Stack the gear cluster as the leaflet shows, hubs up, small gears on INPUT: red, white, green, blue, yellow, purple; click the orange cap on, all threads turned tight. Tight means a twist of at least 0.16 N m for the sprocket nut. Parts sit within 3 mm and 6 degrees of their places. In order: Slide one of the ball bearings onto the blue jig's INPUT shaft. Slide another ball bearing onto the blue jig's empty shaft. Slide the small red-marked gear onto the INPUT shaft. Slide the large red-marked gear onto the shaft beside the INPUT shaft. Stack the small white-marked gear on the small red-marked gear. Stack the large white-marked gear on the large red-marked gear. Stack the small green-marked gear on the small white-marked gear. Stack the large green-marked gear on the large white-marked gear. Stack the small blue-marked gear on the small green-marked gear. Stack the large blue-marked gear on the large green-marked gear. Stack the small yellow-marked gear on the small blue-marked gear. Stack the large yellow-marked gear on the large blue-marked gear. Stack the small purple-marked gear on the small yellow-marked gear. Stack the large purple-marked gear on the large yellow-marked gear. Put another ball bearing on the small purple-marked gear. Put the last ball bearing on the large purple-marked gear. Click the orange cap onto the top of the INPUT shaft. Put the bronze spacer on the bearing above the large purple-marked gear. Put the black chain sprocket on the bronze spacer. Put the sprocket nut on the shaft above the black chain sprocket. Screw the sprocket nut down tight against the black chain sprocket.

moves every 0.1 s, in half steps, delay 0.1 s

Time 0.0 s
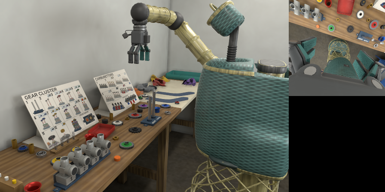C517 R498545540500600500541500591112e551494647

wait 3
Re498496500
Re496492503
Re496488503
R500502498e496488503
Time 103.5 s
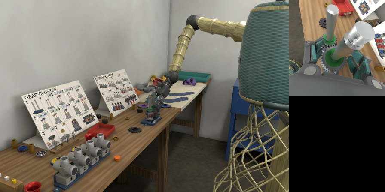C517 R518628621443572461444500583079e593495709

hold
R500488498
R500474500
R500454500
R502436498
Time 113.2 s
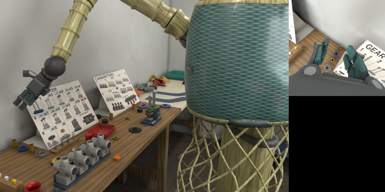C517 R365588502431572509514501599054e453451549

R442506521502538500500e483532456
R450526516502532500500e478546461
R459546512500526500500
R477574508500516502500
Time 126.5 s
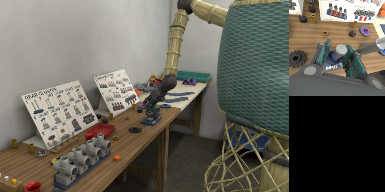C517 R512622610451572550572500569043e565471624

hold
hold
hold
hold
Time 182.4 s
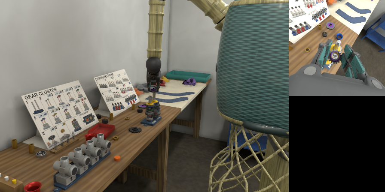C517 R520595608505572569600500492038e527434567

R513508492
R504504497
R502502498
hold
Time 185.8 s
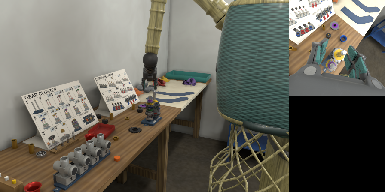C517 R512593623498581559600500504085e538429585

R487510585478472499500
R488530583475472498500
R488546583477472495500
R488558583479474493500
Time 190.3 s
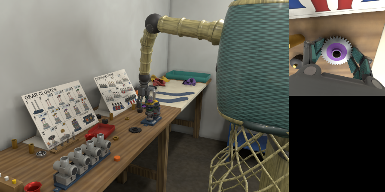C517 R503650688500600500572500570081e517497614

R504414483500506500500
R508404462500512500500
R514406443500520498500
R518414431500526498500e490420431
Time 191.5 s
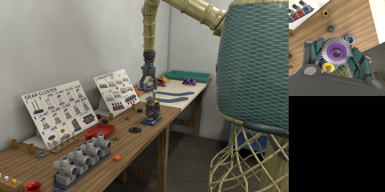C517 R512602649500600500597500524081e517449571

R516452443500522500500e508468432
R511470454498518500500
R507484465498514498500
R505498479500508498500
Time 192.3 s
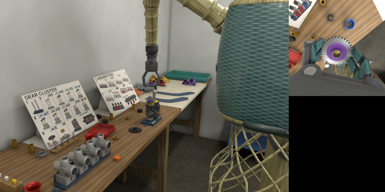C517 R515595636500600500600500507081e518444559

R500498498
hold
hold
hold
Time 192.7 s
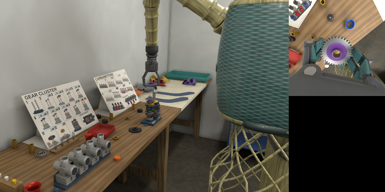C517 R515595636500600500600500507081e518445559

R506496487
R510496474
R515496455
R520496442e509484464
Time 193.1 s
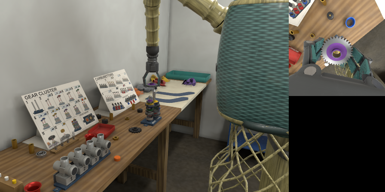C517 R517596631500600500600500507081e520442557

R518504447
R512514462
R508518483
R501518496
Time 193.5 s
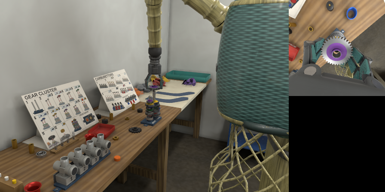C517 R520598622500600500600500507081e520441554

R500516500
R500516498
R502522498
R500530500e489520520
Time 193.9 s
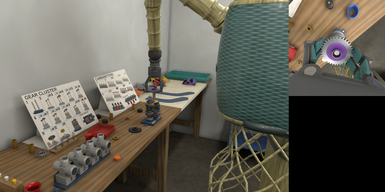C517 R520603622500600500600500507081e519444557

R500548500e485530533
R500558498e484536543
R500548498e489530536
R500528498e496518525
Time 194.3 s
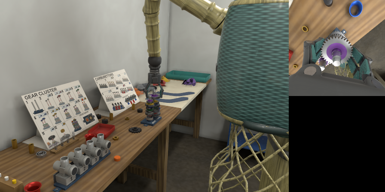C517 R520615623501600500600500507081e515451565

R500510498e498508512
R500504498502500502510e499502504
R500502498500500500509e500502500
R500502498500500500500e500502500
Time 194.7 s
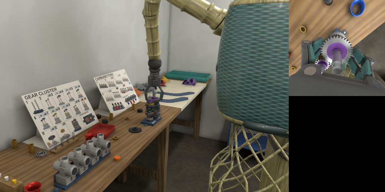C517 R520617622500600500600500507091e515452567

hold
R502500500
hold
hold
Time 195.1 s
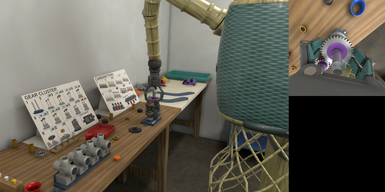C517 R520617622500600500600500507090e515452567

hold
R500486500
R502470500
R500446498
R500428498e515462441
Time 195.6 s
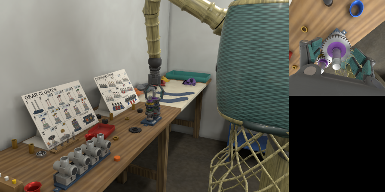C517 R520611623500600500600500507090e517448563

R496420499502498498500e516462431
R490428498502496498500e515468437
R480450499506492499500e511476450
R469474499508486501460e512480474
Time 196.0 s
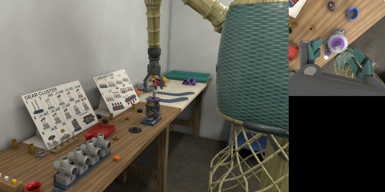C517 R518596622500600503599500510090e520441550

R451486497512480502460e519474495
R437492497517476504460e515480494
R427494497519472505463
R422498494519470505500
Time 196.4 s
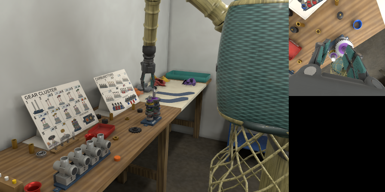C517 R505594622496599514596500528036e523437548

R424504493519470507500
R424510495520470509500
R425514497518470509500
R424520495518470511500
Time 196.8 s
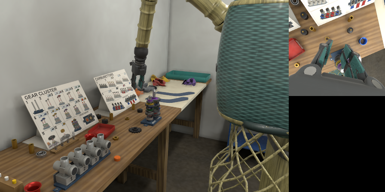C517 R488596621487596526587499549036e523438550

R422524494516470512500
R422524496516470514500
R422524496514470514500
R422522496515470516500
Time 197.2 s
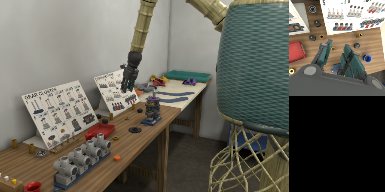C517 R471601620472590533575499567036e526438574

R422522494515468516500
R422522494513470518500e517550625
R422522494511470519500
R424524495509470519500
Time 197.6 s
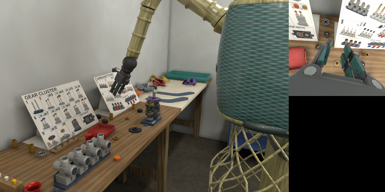C517 R454606618455583533558499582036e528448596

R430524494509472519500
R437520495509474517500
R449516496506478513500
R463512495504484512500
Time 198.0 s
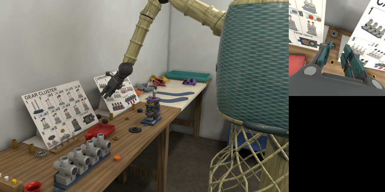C517 R440610618440575529542499591036e528460609

R477508497501488508500
R488506498
R494502499501496504500
R497502496
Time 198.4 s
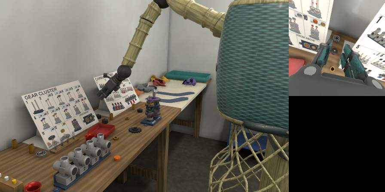C517 R436612617436572526536499593036e529464613

hold
hold
hold
hold
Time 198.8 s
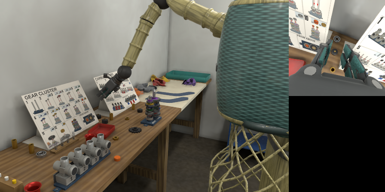C517 R436612617435572526536499593036e529464614

R492506503
R483512509498500500500
R470524513
R456534519
R452540519
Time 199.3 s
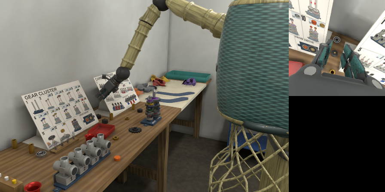C517 R431616619435572525536500593036e525471614

R450538520
R450538520e474554492
R451538522e477556493
R449540522500500500500e476556489
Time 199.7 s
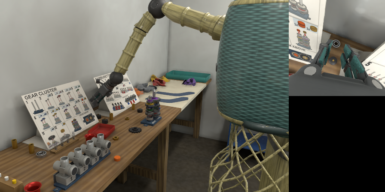C517 R420625624435572525536500593036e520482612

R449540522e478554485
R450538520e477556483
R452536519500500500519e478560485
R458532516
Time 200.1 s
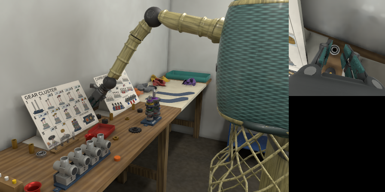C517 R409633629436572525536500593036e514495608

R468526513
R479518509
R487508506
hold
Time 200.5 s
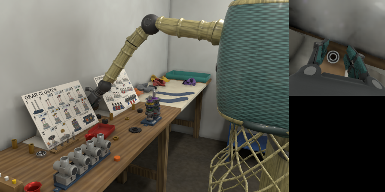C517 R403639632436573525536500593055e512502605

R498500500
hold
hold
hold
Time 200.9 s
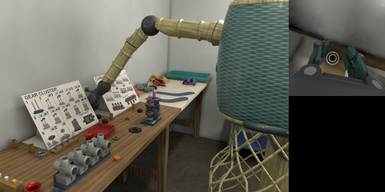C517 R402639632436572525536500593055e512502605

R502504498
R501512496502500502500
R501524496
R501530496
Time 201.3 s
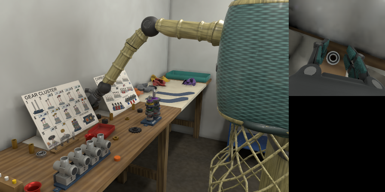C517 R402642632435572525536500593055e512505605

R502528498
R500518498
R502510498500498500500
R502504498500496500460
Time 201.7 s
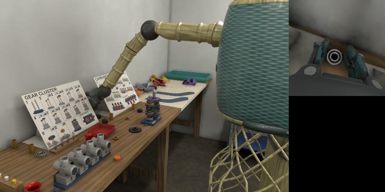C517 R403647632435572525536500593055e512509606

R500500500500500500460
R500500500500504500460
R500498500500502500490
R500498500500500500490
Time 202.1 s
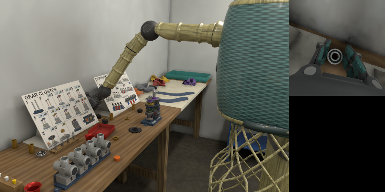C517 R403647632435572525536499593046e511509605

R500498500500500500490
hold
hold
hold
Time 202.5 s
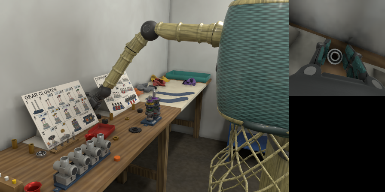C517 R403647632435572525536499593046e511509605

R506486499
R514472500
R533454491
R552440480
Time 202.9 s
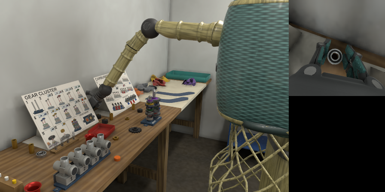C517 R406642631435572525536500593046e513502608

R567428472
R574424467
R576424466
R578426466e543408520
